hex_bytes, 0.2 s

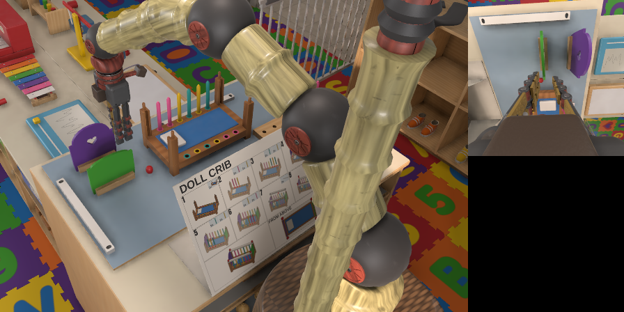R -265 852 948, 0 100 1, -62 0 78, 30. Base. Camera 1037, 4 70 71, 100 -5 0

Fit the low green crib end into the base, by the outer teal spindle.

9407B58A0800800800C60800800800
